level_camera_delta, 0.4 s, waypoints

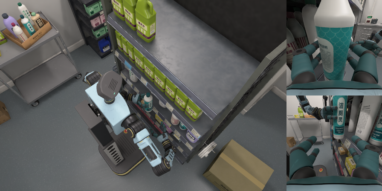R 57 1589 579, -45 0 89, 89 0 45, 84, tips 18 -50 131, 19 50 131, -19 50 131, -19 -50 131. L -2 1514 759, 96 0 -30, -30 -1 -96, 56, tips 18 36 130, 19 -37 131, -19 -36 131, -19 35 131. Base. Camera 1655, -3 88 48, 100 3 0

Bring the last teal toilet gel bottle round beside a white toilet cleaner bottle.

R500500500500500500499t500500500i500500499m500500500r500500500 L514499416501535500485t500476494i500536489m500534490r500467490 B500500500
